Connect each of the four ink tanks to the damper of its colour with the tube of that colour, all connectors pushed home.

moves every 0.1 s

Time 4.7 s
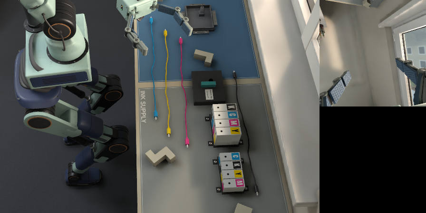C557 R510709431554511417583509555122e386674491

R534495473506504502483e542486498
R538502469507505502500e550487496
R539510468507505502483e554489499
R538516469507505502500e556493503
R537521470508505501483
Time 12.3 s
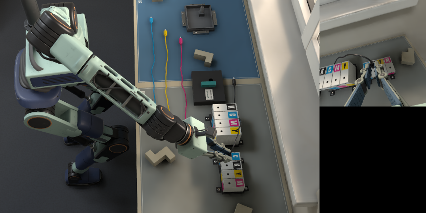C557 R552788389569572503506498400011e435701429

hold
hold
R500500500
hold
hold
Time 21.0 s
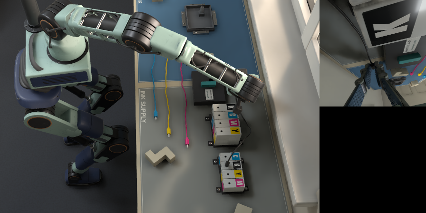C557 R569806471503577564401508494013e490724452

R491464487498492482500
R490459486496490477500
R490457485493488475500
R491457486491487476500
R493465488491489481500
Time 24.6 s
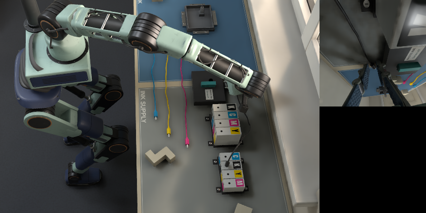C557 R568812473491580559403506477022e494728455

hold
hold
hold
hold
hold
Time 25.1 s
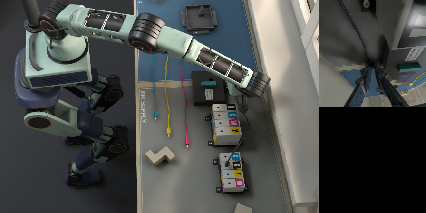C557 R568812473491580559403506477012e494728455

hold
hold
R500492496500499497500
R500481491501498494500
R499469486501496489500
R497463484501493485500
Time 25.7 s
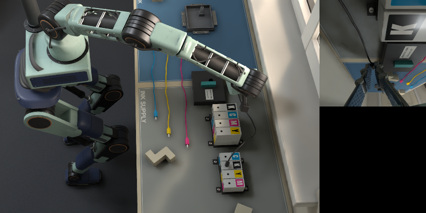C557 R568803469498580560406518473012e490722453

R495456483500491480500
R494452482498489475500
R493450482494488474500e457458492
R492451483491488475500
R491450482488487476500
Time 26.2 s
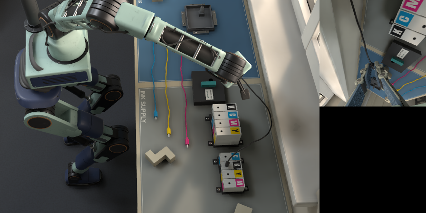C557 R564777459524581554432553450012e469700449

R489452482485487478500
R487454480483487481500
R484457478482487482500
R481470476481487482500
R479485475480487482500
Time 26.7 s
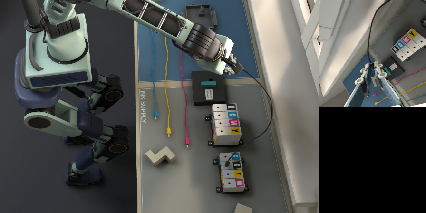C557 R555756446544583534468550419012e448682457

R479504477480487481500
R481520480480488480500
R485532485480490479500
R489539491480492479500e467503484
R494539494482494481500e466515464
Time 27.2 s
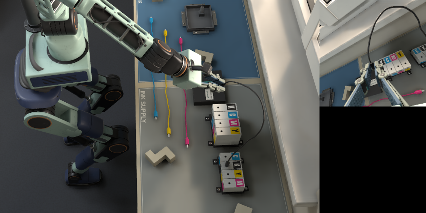C557 R547770438570570515500522402011e430677459

R496533496485496484500e466527449
R499523499490498489500e474530453
R501514500493499493500e483525466
R501507500
hold
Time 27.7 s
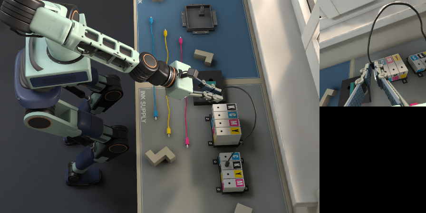C557 R547779438580560508505507400011e418689438

hold
hold
hold
hold
hold
R500510500498500500500
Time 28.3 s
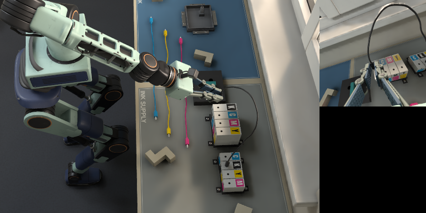C557 R547779438579560508505507400011e418689439

R499519499497500500500
R500521499498500500500
R500519500
R500514501
R499509500
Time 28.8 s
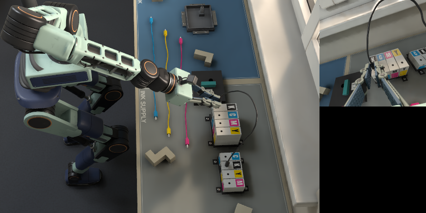C557 R547789438579560507505504400011e419697430

R499507500
R500506500
R500504500
hold
hold
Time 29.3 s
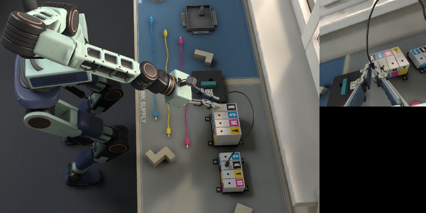C557 R547791438580560507505504400011e418700428

R500506500
R500510500
R500514500
R500516500
R500512500
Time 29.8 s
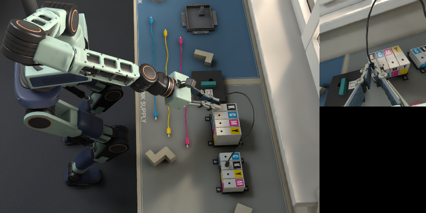C557 R547793438581559506506503400012e418704425

R499510499
R499505500
R500500500
R500499500
hold
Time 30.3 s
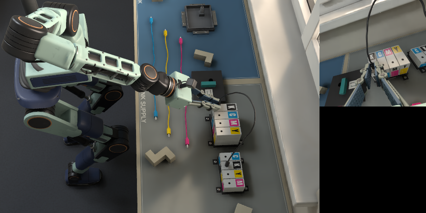C557 R547793438579560507505504400011e419701427

hold
R499500500500500500510
R499500500500500500506
hold
hold
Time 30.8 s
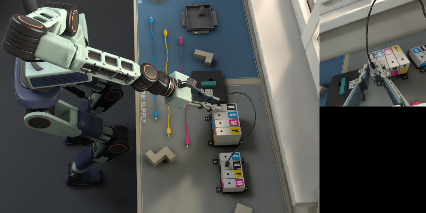C557 R547793438579560507505504400017e419701427

R497498499499500501500
R493494499498500503500
R489492500494499506500
R487492500489497510500
R487494500485495513503
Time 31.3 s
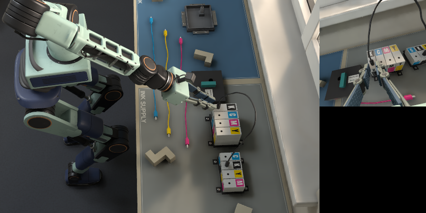C557 R542790437574568502507495400018e422688441

R489495499484494514500
R491496497483493515503e534470566
R490496496481491515500e528479558
R487497495479489516500e522486550
R486500494478489514500e515492538
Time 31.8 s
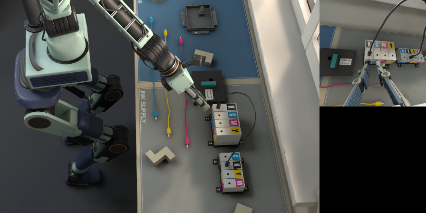C557 R536788436554583486528467410022e437673472

R488503492477488512500e512495529
R489504492478488510503e511497523
R492504494482490508500e511499520
R494505495485492507500e512500517
R496505495485492506500e512501516
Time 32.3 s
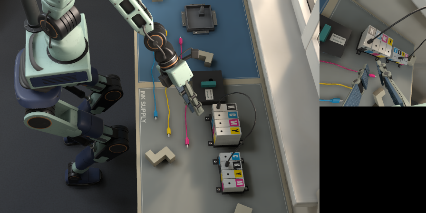C557 R531790432545582466552445435025e443671484

R495506495485492507500
R495507495483492509500
R496507494481492510503
R497508493480491513500
R497510492478490518500
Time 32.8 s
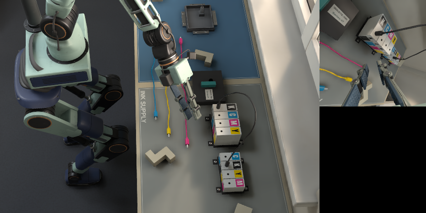C557 R528794429538575446571439465028e451673491

R497511493479491521500
R496512494481491524500
R496513493485492526500
R497513493488493528500
R498513494491494527503
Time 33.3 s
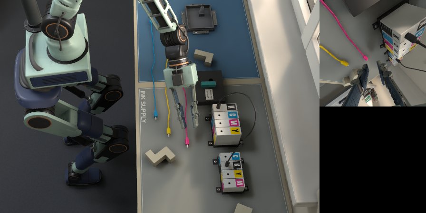C557 R527800425516567428596472495028e468681494

R498512495494495523500
R498510495497497516500
R499507497499498511500
R499504498500499506500
hold
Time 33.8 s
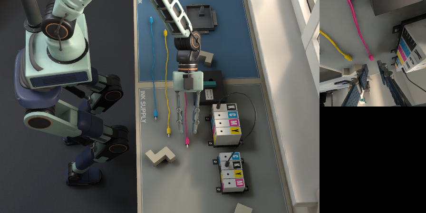C557 R526805423501565424600500502031e477688493

hold
hold
R501505496500500500492
R500510493
R500513494
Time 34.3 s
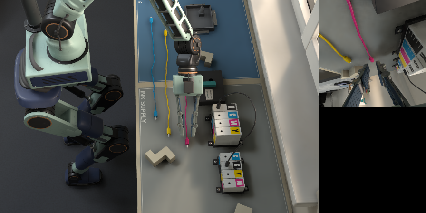C557 R526808421501565424600500502023e478689492

R500512496
R500511496
R500509496500501500477
R500507498
R500504500
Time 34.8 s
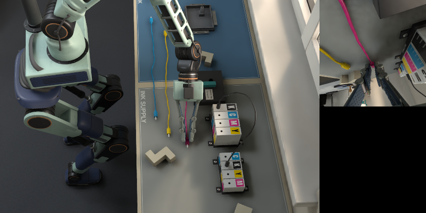C557 R526812419500565424600500501012e482693492

R500503500
R500503500500499500500
hold
hold
R500496503501501498500
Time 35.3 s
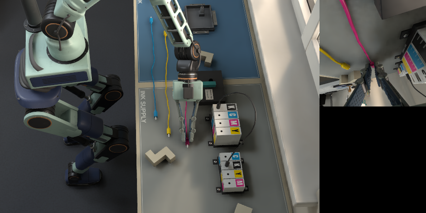C557 R526812419501565424600500501011e483693492

R501488506502501494500
R501480507503502489500
R500477506505504484500
R500476504507506479500
R498476503510507476500
